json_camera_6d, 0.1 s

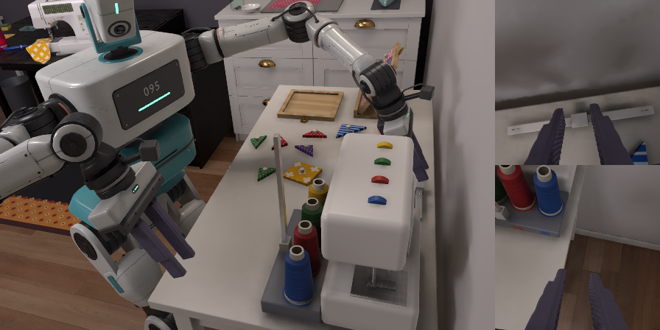R -110 159 718, 51 77 39, -26 57 -78, 30. L 417 13 1039, 52 78 36, -32 57 -76, 34. Base. Camera 703, -11 -82 -56
{"right": {"position": [-0.110, 0.159, 0.718], "rotation": [0.822, -0.292, -0.489, -0.260, 0.572, -0.778], "gripper": 0.030}, "left": {"position": [0.417, 0.013, 1.039], "rotation": [0.793, -0.275, -0.543, -0.323, 0.566, -0.759], "gripper": 0.034}, "base": [0.000, 0.000, 0.000]}

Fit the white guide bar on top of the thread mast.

{"right": {"position": [-0.109, 0.158, 0.719], "rotation": [0.822, -0.291, -0.489, -0.260, 0.571, -0.779], "gripper": 0.030}, "left": {"position": [0.418, 0.016, 1.041], "rotation": [0.793, -0.276, -0.543, -0.323, 0.566, -0.759], "gripper": 0.034}, "base": [0.000, 0.000, 0.000]}
